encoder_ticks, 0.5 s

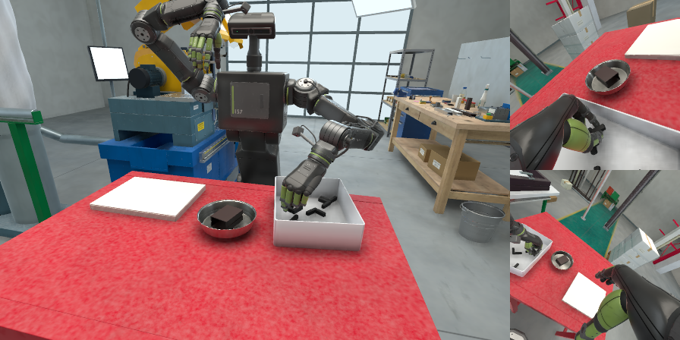R joints 142 29 -86 108 -74 96 -100, 356 -57 390, 0 0 -100, 100 0 0, 96, tips 15 -12 123, 21 106 124, 4 106 125, -13 107 122, -28 104 102. L joints 56 48 -49 87 80 -65 0, 556 226 41, -11 -18 -98, -85 52 0, 0, tips 15 -37 124, 16 -58 125, 6 -44 65, -10 -42 57, -22 -41 52. Torso joints 459. Camera 1216 278 399, -91 -20 -36, -22 97 1
3660,2379,1067,3276,1201,3144,912,96,15,-12,123,21,106,124,4,106,125,-13,107,122,-28,104,102,2688,2598,1488,3038,2953,1303,2042,0,15,-37,124,16,-58,125,6,-44,65,-10,-42,57,-22,-41,52,459

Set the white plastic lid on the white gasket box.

3661,2379,1067,3277,1203,3144,913,96,15,-12,123,21,106,124,4,106,125,-13,107,122,-28,104,102,2801,2436,1496,2653,3023,1239,1723,0,16,-46,121,17,-48,122,6,-44,64,-11,-43,57,-21,-42,52,459
